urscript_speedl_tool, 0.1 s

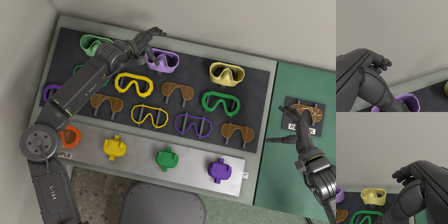R 321 884 92, -65 67 35, 40 -9 91, 81, tips 13 -10 103, 18 89 104, 3 90 105, -11 90 102, -24 88 86. L -12 972 348, 61 79 -11, -21 3 -98, 81, tips 13 10 103, 18 -89 104, 3 -90 105, -11 -90 102, -24 -88 86. Base. Camera 1146, 1 99 14, 100 -1 0

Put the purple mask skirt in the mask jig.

speedl(in_tool([0.000, 0.000, 0.000, 0.00, 0.00, 0.00]), a=5) # right
rq_move(0) # right
set_thumb([0.000, 0.000, 0.000]) # right
set_index([0.000, 0.000, 0.000]) # right
set_middle([0.000, 0.000, 0.000]) # right
set_ring([0.000, 0.000, 0.000]) # right
set_little([0.000, 0.000, 0.000]) # right
speedl(in_tool([-0.094, 0.004, 0.117, 0.00, 0.00, 0.00]), a=5) # left
rq_move(0) # left
set_thumb([0.000, 0.000, 0.000]) # left
set_index([0.000, 0.000, 0.000]) # left
set_middle([0.000, 0.000, 0.000]) # left
set_ring([0.000, 0.000, 0.000]) # left
set_little([0.000, 0.000, 0.000]) # left
set_base([0.000, 0.000, 0.00])
